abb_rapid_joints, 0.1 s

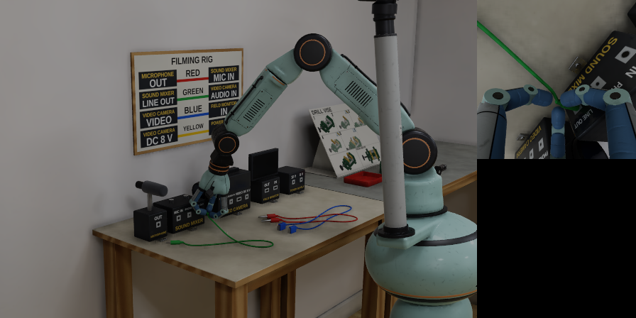R joints -31 35 100 -27 26 50, 497 264 41, 28 0 -96, 96 5 28, 14, tips 0 -14 132, 12 7 131, -12 10 132. Torso joints 287. Base. Camera -744 1526 603, 65 -73 -21, -75 -66 0
MoveAbsJ [-30.7,35.3,100.4,-27.2,26.3,50.1], vmax, fine, tool0;
g_MoveTo 13.6;
Set_thumb [0.0,-14.3,131.8];
Set_index [12.2,7.2,130.8];
Set_middle [-12.3,9.9,131.8];
Set_torso [287.3];
Set_base [0.0,0.0,0.0];

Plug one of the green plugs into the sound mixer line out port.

MoveAbsJ [-31.1,34.3,102.0,-28.0,25.8,51.4], vmax, fine, tool0;
g_MoveTo 27.6;
Set_thumb [0.0,-17.7,131.7];
Set_index [13.2,19.2,130.8];
Set_middle [-14.3,19.9,132.8];
Set_base [0.3,0.0,0.0];
